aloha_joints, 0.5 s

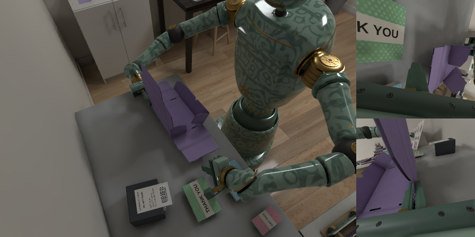R joints 77 30 -76 49 -44 84 -126, 626 -102 51, -1 99 -11, 100 1 -1, 3. L joints 101 62 -100 84 -66 67 -17, 574 282 50, 16 -67 -72, -14 -74 66, 0. Torso joints 241. Base. Camera 781 512 799, -24 -52 -82, -89 46 -3
[1.760, 1.079, -1.754, 1.470, -1.151, 1.171, -0.297, 0.00, 1.335, 0.518, -1.322, 0.857, -0.769, 1.470, -2.200, 0.02, 0.241, 0.000, 0.000, 0.000]

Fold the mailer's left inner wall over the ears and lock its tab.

[1.741, 1.026, -1.752, 1.546, -1.178, 1.053, -0.142, 0.00, 1.333, 0.517, -1.319, 0.856, -0.768, 1.474, -2.209, 0.00, 0.241, 0.000, 0.000, 0.000]
